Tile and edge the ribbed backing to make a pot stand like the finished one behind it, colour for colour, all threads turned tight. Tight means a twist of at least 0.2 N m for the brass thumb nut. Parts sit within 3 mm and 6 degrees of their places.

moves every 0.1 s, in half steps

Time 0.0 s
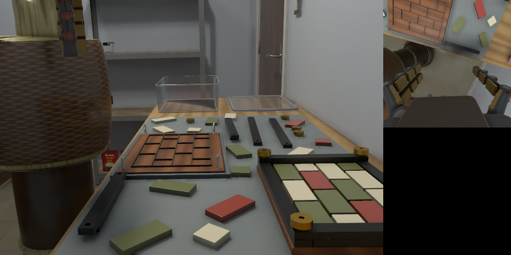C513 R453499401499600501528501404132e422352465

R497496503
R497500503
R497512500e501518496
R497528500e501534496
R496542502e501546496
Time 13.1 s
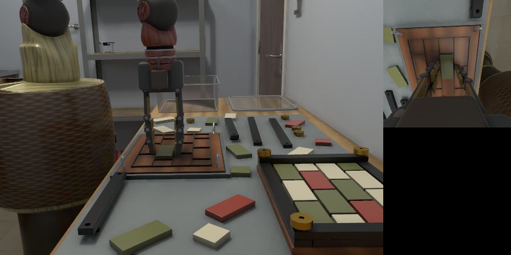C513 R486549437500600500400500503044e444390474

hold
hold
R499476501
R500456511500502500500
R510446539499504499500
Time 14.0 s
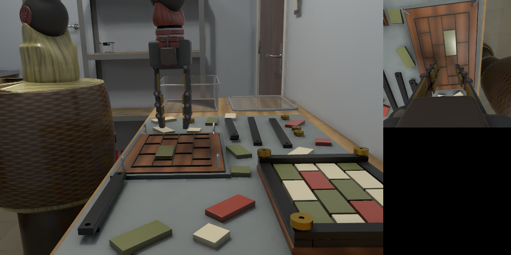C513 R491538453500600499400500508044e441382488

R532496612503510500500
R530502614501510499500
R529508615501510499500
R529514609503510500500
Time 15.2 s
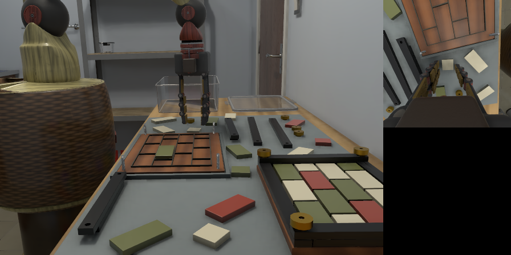C513 R502546494500600499403500522044e451386504

hold
hold
hold
R494506500
R494514500501498499500
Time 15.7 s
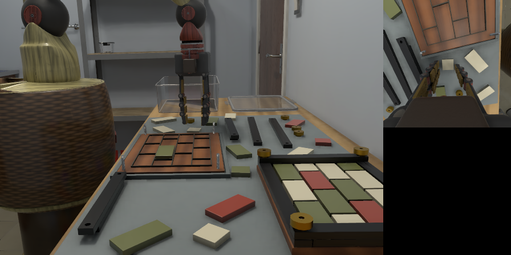C513 R503547494500600499403500522044e452386504

R494518500
R497514500500500500500
R497512500
R499508501
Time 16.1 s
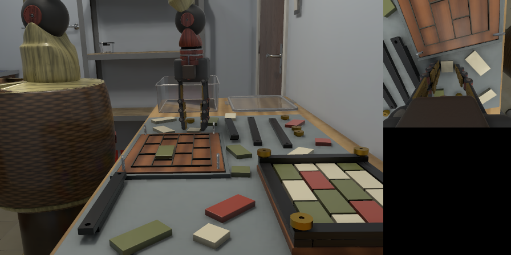C513 R502551494500600500402500522044e454388504

hold
R497498500
R497496500500500500478
hold
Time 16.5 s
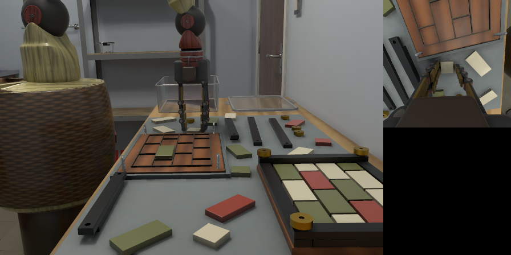C513 R502551494500600500402500522044e455389503

hold
hold
hold
hold
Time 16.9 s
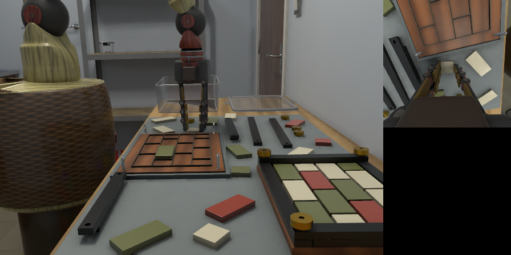C513 R502551494500600500402500522035e455389503

hold
hold
hold
hold
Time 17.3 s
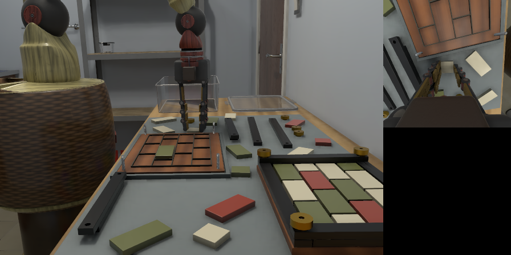C513 R502551494500600500402500522035e455389503

hold
hold
R497480500500498500500
R494460495500496500500
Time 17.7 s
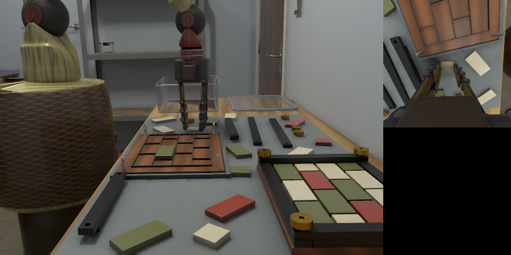C513 R502549494500600500402500521034e454388504

R484440479500492500500
R469434463500488500500
R454446441500486500500
R445466427500484500500
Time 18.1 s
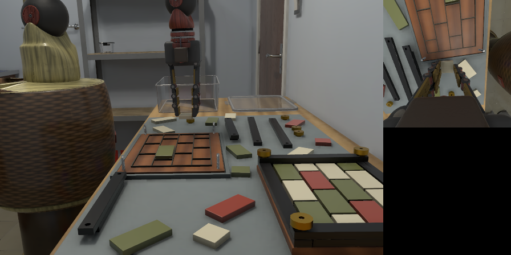C513 R495538485501600501401501513034e442381502

R444496422499484501500
R450516431499486501500
R465532453497490503500
R481532477499494501500
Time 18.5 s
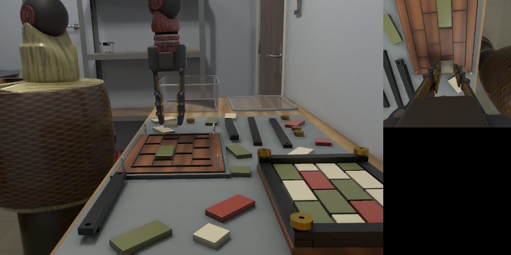C513 R487541473500600501400500504034e439381495

R493524493497496500500
R496512499
R496504502
hold
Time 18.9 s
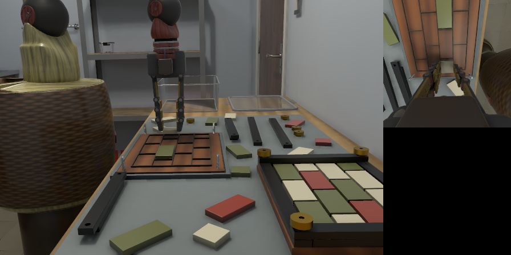C513 R487545472500600500400500503034e442383494

R499500501
hold
hold
hold
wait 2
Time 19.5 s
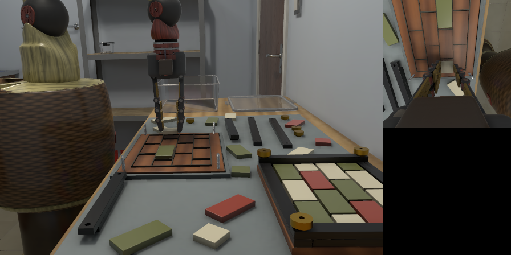C513 R487545472500600500400500503034e442383493

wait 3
R499504499
R499510499
R499510499
R499504501
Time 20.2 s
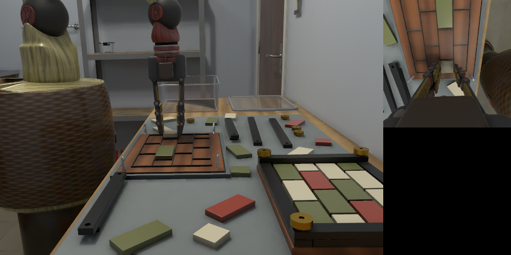C513 R487547472500600500400500503034e444385493

R499502501
R497504503
hold
hold
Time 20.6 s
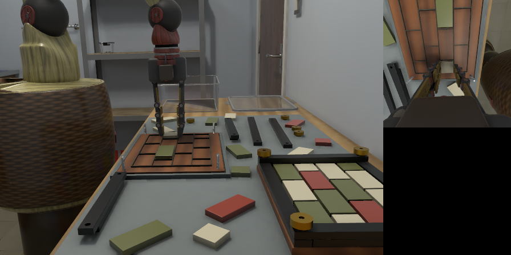C513 R487548472500600500400500503034e445385492

hold
R497498500500500500510
R497498500500500500509
hold
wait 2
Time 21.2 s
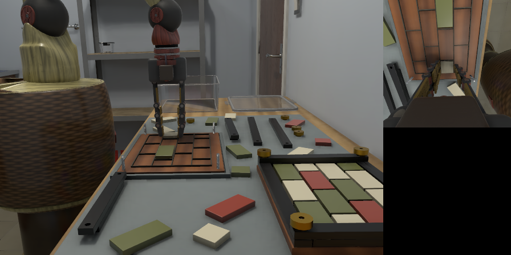C513 R487548472500600500400500503040e445385492

hold
hold
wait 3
R497480503500498500504
R496464507500492500500
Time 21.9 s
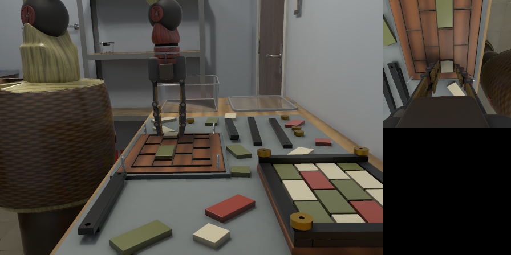C513 R487547472500600500400500502044e444385492

R494452521500482500500
R486454539500472500500
R485462554500466500500
R481476561500466500500
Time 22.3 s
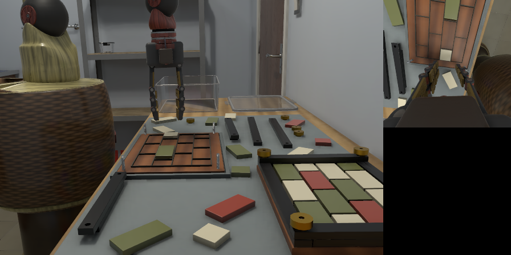C513 R485539480500600500402500482048e436379499

R482490566500466500500
R482500566500466500500
R481512564501466501500
R482522557503466500500
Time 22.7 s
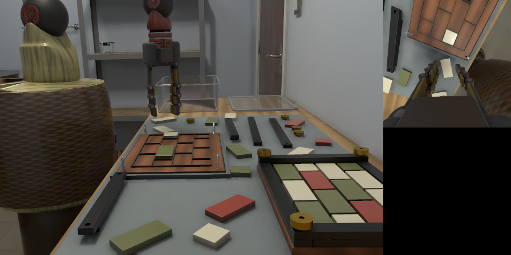C513 R481540493500600499409499459048e434378505

R486530539503474500500
R492530520501482499500
R497522506
R499512501
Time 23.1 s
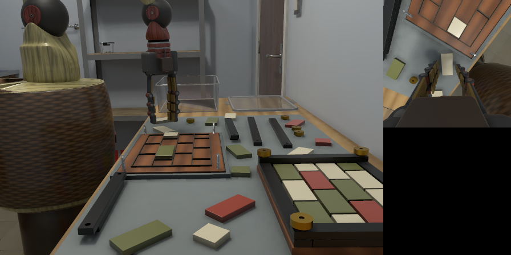C513 R480545497500600500414500449048e438380506

R500504500500500500500
hold
R497498500
hold
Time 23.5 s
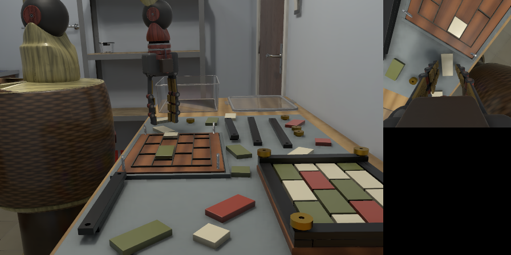C513 R480546497500600500414500449048e439381506

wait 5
R499498499
hold
hold
hold
R497506500
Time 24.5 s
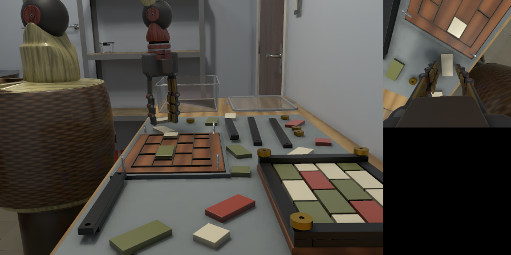C513 R480546497500600500414500449048e439381506

R496514502
R496518502
R499516501
R497512500
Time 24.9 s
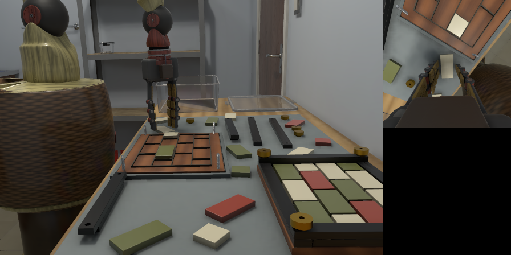C513 R480550497500600500414500449048e442383505

R499508499
hold
hold
hold
R499498501500500500474
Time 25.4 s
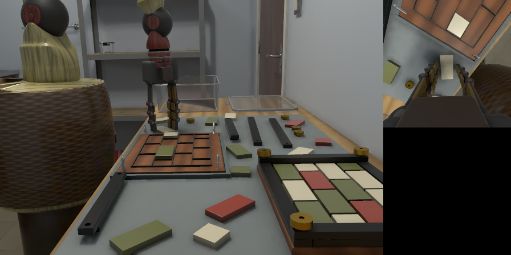C513 R480551497500600500414500449048e443384505

hold
hold
hold
R497496500
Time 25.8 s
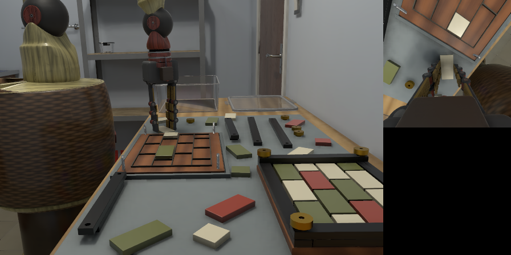C513 R480551497500600500414500449035e444384505

hold
hold
hold
hold
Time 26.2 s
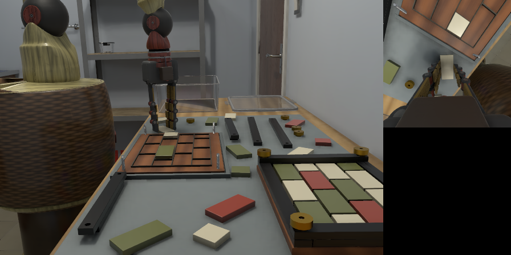C513 R480551497500600500414500449035e443384505

hold
hold
hold
R497480500
R500462497
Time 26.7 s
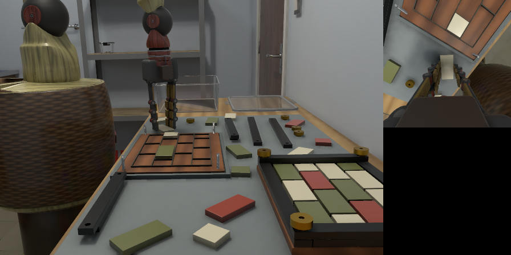C513 R480549497500600500414500449035e443383505

R512444478500510500500
R524440457500522500500
R540450434501530501500
R548466419500532500500
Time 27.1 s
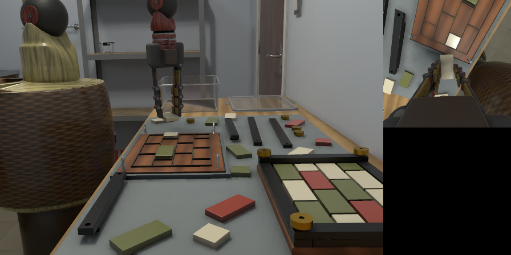C513 R486539488500600501407500463035e436379504

R555480412500532500500
R555488412497532500500
R554494411497530500500
R552502412499530499500
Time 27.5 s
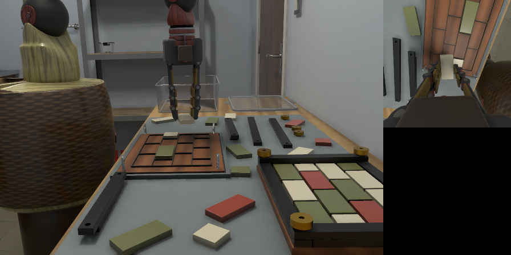C513 R498537470499600501401499484035e442382495

R548512419499530499500
R543520428499528499500
R528526452497520500500
R515526475499512499500
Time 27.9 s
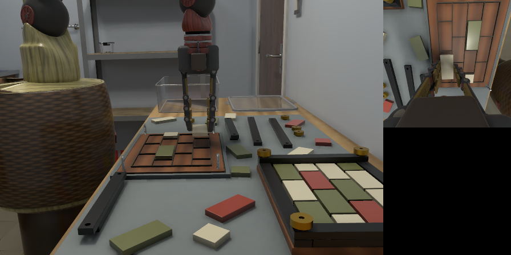C513 R506542456499600501400499501035e450388486

R504520493497506497500
R500510500
R497502503
R497500503
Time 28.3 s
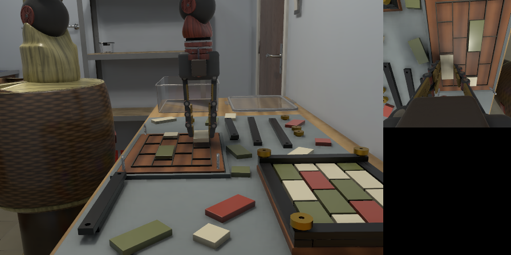C513 R506545456500600500400500503035e452390485

hold
hold
hold
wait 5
R499502501
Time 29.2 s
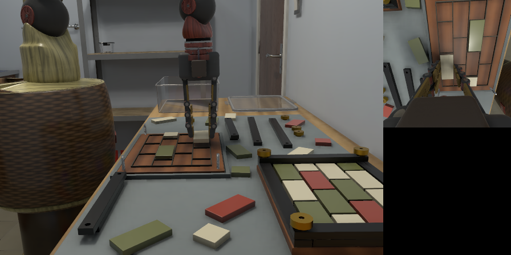C513 R506545456500600500400500503035e453390485

R497510503
R497510503
R497506500
R497502500500500500500
